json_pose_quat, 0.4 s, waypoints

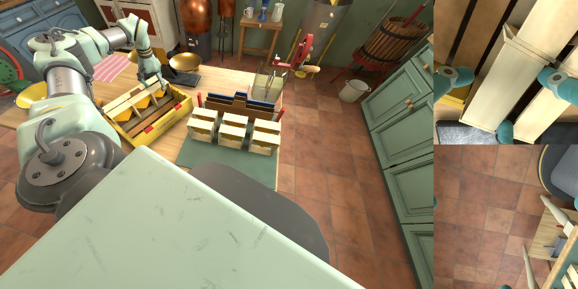R 290 -459 1138, 0 0 -100, 0 100 0, 142, tips 0 -82 147, 71 41 147, -71 41 147. L 459 640 924, 1 9 -100, -80 60 5, 72, tips 0 44 146, 38 -22 147, -38 -22 146. Base. Head 32 59. Camera 81 37 1401, 43 27 -86, 53 -85 0
{"right": {"position": [0.290, -0.459, 1.138], "rotation": [0.000, 0.000, 1.000, 0.001], "gripper": 0.142, "thumb": [0.000, -0.082, 0.147], "index": [0.071, 0.041, 0.147], "middle": [-0.071, 0.041, 0.147]}, "left": {"position": [0.459, 0.640, 0.924], "rotation": [0.023, -0.447, 0.894, 0.037], "gripper": 0.072, "thumb": [0.000, 0.044, 0.146], "index": [0.038, -0.022, 0.147], "middle": [-0.038, -0.022, 0.146]}, "base": [0.000, 0.000, 0.000], "head": [0.564, 1.033]}

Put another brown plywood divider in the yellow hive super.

{"right": {"rotation": [0.000, 0.000, 1.000, 0.002]}, "left": {"position": [0.459, 0.643, 0.937], "gripper": 0.073, "index": [0.039, -0.022, 0.147]}, "head": [0.562, 1.033]}
